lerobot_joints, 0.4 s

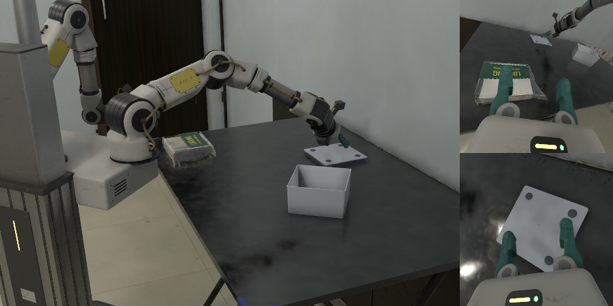R joints 24 68 -37 65 -84 -47 -93, 574 -561 60, 71 -7 -71, -10 -100 0, 72. L joints -27 29 -14 145 -49 -82 -170, 375 -37 142, 46 -87 -15, -88 -47 1, 72. Torso joints 559. Camera -1036 -1005 673, 83 42 -36, 43 -90 -4
{"right_j1.pos": 24.1, "right_j2.pos": 67.8, "right_j3.pos": -36.9, "right_j4.pos": 64.9, "right_j5.pos": -84.1, "right_j6.pos": -46.7, "right_j7.pos": -93.0, "right_grip.pos": 100, "left_j1.pos": -26.5, "left_j2.pos": 29.5, "left_j3.pos": -14.1, "left_j4.pos": 145.1, "left_j5.pos": -48.9, "left_j6.pos": -82.4, "left_j7.pos": -170.1, "left_grip.pos": 100, "t1.pos": 559.5}

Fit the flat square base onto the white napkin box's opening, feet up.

{"right_j1.pos": 23.9, "right_j2.pos": 67.6, "right_j3.pos": -37.3, "right_j4.pos": 65.0, "right_j5.pos": -84.2, "right_j6.pos": -47.1, "right_j7.pos": -92.6, "right_grip.pos": 100, "left_j1.pos": -26.6, "left_j2.pos": 28.6, "left_j3.pos": -14.4, "left_j4.pos": 145.2, "left_j5.pos": -49.3, "left_j6.pos": -81.9, "left_j7.pos": -169.6, "left_grip.pos": 100, "t1.pos": 550.5}
